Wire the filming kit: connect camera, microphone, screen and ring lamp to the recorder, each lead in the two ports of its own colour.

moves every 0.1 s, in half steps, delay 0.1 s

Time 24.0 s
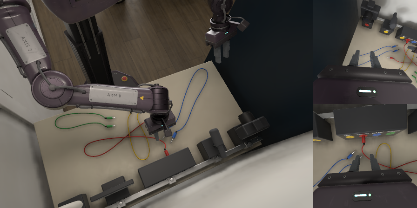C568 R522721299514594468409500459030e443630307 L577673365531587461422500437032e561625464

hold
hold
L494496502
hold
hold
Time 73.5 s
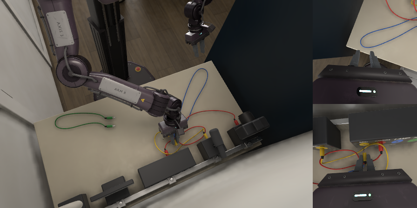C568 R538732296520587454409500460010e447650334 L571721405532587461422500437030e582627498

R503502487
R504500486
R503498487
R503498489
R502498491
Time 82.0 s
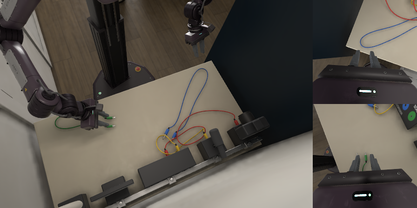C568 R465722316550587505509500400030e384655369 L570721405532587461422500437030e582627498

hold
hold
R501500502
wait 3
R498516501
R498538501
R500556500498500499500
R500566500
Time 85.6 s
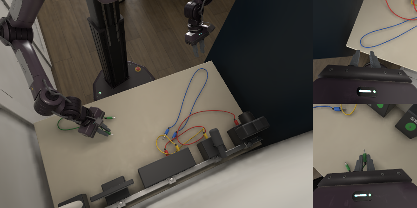C568 R466728301546586480460500408010e390662375 L570721404532587461422500437030e582627497

R501496450498536501500
R501498450500536500500
R501498452500534500500
R499498452500534500500
R499498451500536500500
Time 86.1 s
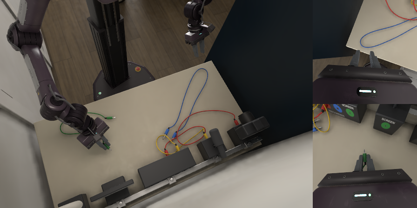C568 R466728287537587466432500427010e397666373 L570721405532587461422500437030e582627498

R501502450500536500500
R505506451498534501500
R509514450498534501500
R513520451500530500500
R514516454500520500500
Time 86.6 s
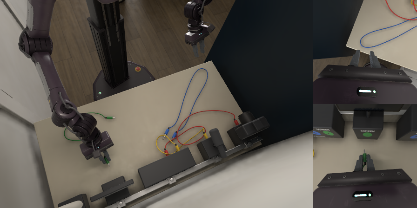C568 R468730272523587456412500453010e407669367 L570721405532587461422500437030e582627498

R514508463498510501500
R507502479
R501498496
R499498502499500498500
hold
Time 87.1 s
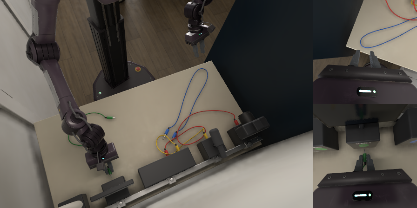C568 R470732265520587454409500460010e411669364 L570721404532587461422500437030e582627498

hold
hold
hold
hold
R501498496
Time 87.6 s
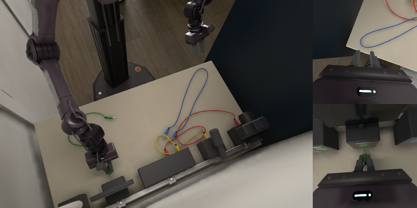C568 R470733265520586454408500460010e411669364 L570721405532587461422500437030e582627498

R504500491
R505500488
R505498488
R504498491
R502498493
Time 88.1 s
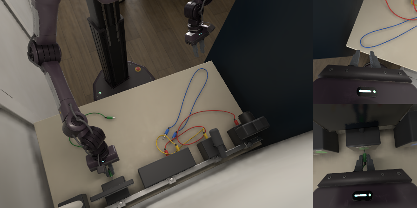C568 R471733262521586454408500460010e413668361 L570721405532587461422500437030e582627498

hold
R501498498
hold
hold
R505496488
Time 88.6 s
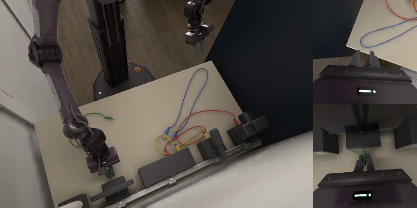C568 R472733262520587454408500460010e414668360 L570721405532587461422500437030e582627498

R509496481
R511494474
R511492472
R511492472
hold
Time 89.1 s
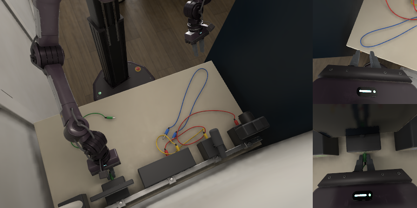C568 R473732259519588456409500459010e417668357 L570721405532586461422500437030e582627497

hold
hold
R502496491
R500498500
R499498502
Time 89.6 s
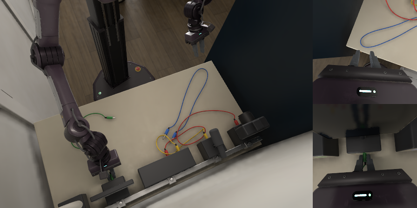C568 R473733259520587455408500460010e417668357 L570721405532587461422500437030e582627497

hold
hold
R499496502500500500500
hold
hold
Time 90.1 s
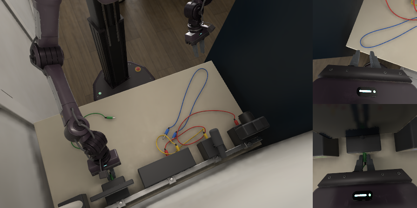C568 R473733259520587455408500460010e416668358 L570721404532587461422500437030e582627498

hold
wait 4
R499498502500500500520
hold
hold
hold
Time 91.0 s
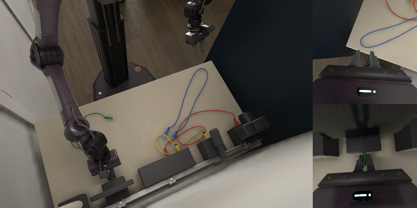C568 R473733259520587455408500460014e416668358 L570721405532587461422500437030e582627498

R499498502
hold
hold
R492486517498500499500
R484472533
R477458550
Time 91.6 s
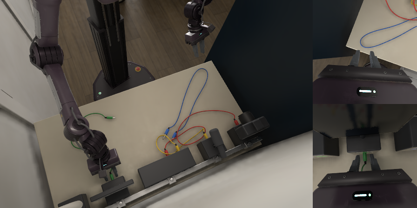C568 R472731262520586454408500460030e412669362 L570721404532587461422500437030e582627498

R472452564500496500500
R477462573500484500500
R484476577500474500500
R491492571500468500500
R497502563502464499500
